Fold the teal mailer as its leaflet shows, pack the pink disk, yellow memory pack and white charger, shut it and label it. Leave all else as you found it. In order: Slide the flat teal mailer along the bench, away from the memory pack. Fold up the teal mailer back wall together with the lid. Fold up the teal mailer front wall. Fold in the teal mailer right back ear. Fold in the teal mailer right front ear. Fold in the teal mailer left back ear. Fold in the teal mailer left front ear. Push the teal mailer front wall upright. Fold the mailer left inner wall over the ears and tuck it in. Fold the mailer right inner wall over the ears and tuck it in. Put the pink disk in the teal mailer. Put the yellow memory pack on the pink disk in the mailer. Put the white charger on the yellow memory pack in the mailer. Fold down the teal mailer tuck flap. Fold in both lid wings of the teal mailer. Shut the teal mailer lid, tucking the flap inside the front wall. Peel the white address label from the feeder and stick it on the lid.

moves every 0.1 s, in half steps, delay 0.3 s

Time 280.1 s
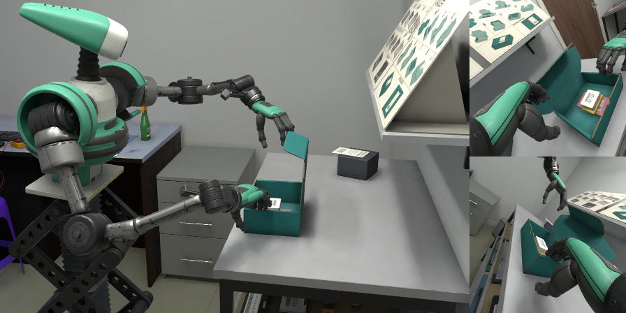C518 R508644570527588540547452574062t515508625i521585626m504585625r488586622l472588609e410641542 L532613638509597479431522570063t515492624i521415625m504414626r488414622l472412609e460590729

R500478494496498501500 L500514504508536471500
R500464494496496495500 L495512498504536462500
R502460495488490481500m500501500 L492510497502538456500
R507466497479484469500m500508501 L492510497502540456500
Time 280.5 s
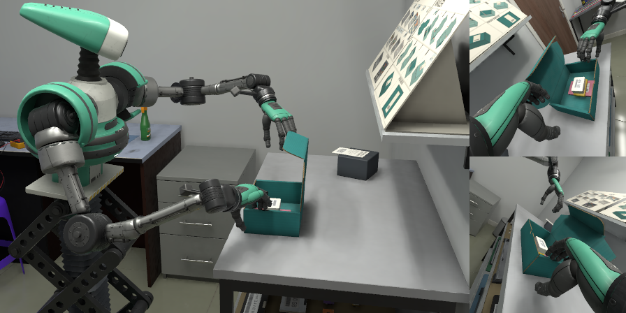C518 R508643570526588540548453574061t515508625i521585626m504583625r488586622l472588609e410641541 L532616643505599486450515585063t515492624i521415625m504414626r488414622l472412609e461591728

R510472498475480463500m500509501 L493512498502538456500
R512476497472478457500 L495512498502538456500
R514476497472476455500e510494498 L495514498502540456500
R513478495470476456500 L495512498502540456500
